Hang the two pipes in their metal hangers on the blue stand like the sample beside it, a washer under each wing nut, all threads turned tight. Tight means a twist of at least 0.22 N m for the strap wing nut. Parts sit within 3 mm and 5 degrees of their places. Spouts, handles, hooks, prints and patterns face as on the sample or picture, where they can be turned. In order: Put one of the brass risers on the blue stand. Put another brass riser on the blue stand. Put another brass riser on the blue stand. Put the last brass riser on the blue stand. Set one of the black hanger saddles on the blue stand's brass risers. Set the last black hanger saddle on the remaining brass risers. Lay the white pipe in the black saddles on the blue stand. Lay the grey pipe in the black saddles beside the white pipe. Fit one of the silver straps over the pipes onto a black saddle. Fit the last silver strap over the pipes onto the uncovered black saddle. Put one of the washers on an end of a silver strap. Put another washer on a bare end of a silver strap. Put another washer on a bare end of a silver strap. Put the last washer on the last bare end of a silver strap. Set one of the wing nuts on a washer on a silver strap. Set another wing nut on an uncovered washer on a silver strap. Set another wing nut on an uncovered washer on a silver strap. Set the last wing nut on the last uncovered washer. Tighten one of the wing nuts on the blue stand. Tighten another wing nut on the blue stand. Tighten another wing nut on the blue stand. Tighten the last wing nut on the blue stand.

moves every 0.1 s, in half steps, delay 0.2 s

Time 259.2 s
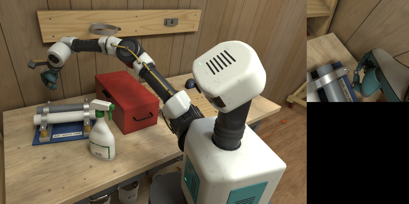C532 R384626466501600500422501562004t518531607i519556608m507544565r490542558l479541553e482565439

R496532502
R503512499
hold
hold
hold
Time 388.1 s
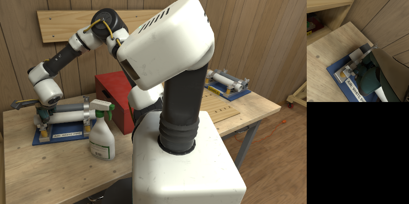C532 R395641423500600500435500576000t521544580i518547624m506544575r490540566l478539560e467538422

R510444514499510502500
R518450528500524500500i499504502
R524462548500540500500i498509504
R530470567500556500500i499507503
R538476582500568500500i499506502
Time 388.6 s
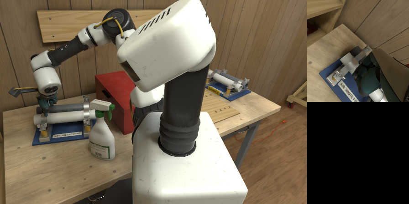C532 R397630428500600500443500582000t521544580i519540621m506544575r490540566l478539560e474538427

R541482591500576500500
R543488592501578498500
R545494593501578498500
R545498593501578498500
R545502593501578498500
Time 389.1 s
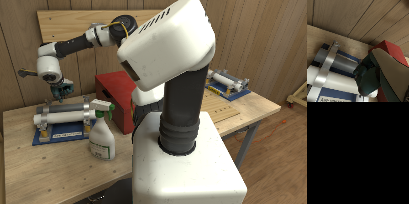C532 R406627449500600499498501600000t521544580i517547624m506544575r490540566l478539560e478544432

R544506595503580499500
R544510595503578499500
R542514589501574498500
R539516580500566500500
R531520563502554501500
